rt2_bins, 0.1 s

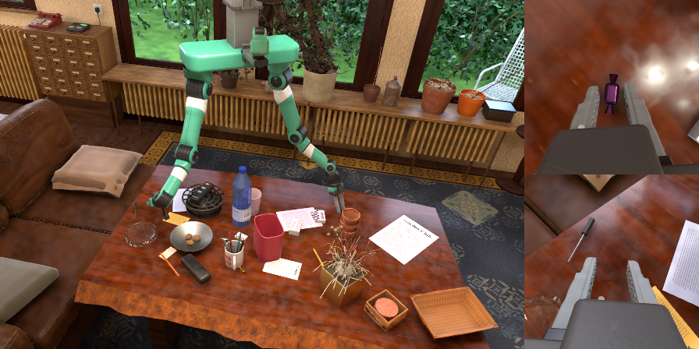R 85 -474 122, -76 -14 -64, -16 99 -2, 34. L 332 455 17, 44 15 -88, 33 -94 0, 27. Base. Camera 1663 -602 1417, -74 33 -59, 37 93 5

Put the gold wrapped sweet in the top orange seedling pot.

0 128 128 128 128 128 128 148 128 128 128 128 128 128 178 128 128 128
